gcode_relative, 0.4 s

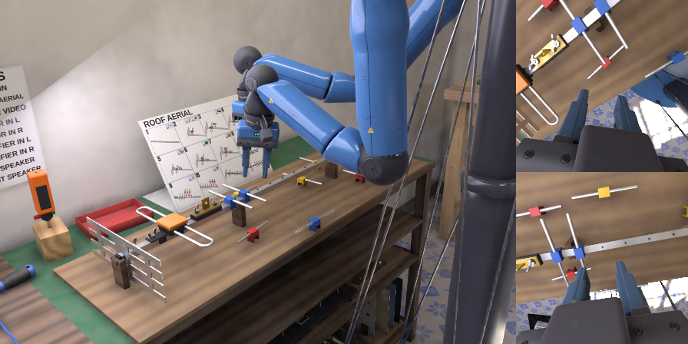R 482 123 229, 0 0 -100, -1 -100 0, 36. L 356 244 218, 14 2 -99, -72 -69 -11, 36. Base. Camera -415 1012 666, 65 -66 -38, -72 -69 -4

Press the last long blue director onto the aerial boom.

T1 G91 G1 X18.1 Y-101.1 Z-32.5
T2 G91 G1 X-30.5 Y-99.2 Z17.6 A1.2 B-2.3 C-26.6 S36.2
